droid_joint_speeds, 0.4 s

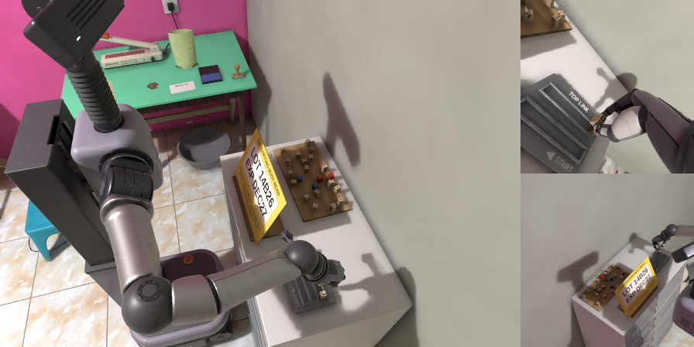R joints 145 81 22 102 83 47 -157, 480 -373 79, -11 0 -99, 99 -1 -11, 4, tips 13 27 104, 13 51 105, 6 37 53, -9 36 47. Torso joints 813. Base. Camera 264 -672 899, 14 63 -76, 97 -23 -2

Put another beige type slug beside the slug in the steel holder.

[0.00, 0.03, -0.01, -0.01, 0.01, -0.01, -0.06, 1.00, 0.000, 0.000, 0.000, 0.000, 0.000, 0.000, 0.000, 0.000, 0.000, 0.000, 0.000, 0.000, 0.000, 0.000, 0.000, 0.000]
